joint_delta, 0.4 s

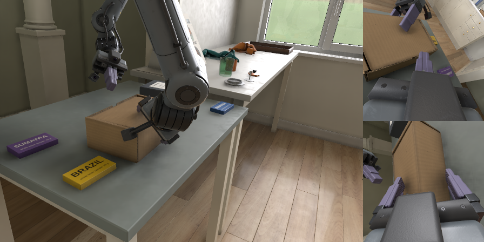R joints 27 7 -113 41 -37 36 42, 82 2 63, -62 60 -51, 69 11 -72, 94. L joints -39 11 -63 47 39 52 34, -81 18 133, 67 -65 -36, -52 -76 39, 0. Torso joints 687. Base. Camera 453 -542 357, -43 81 -39, 87 50 8

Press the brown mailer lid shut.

R520546533597484440511500 L522588448594475432509515 B500500500
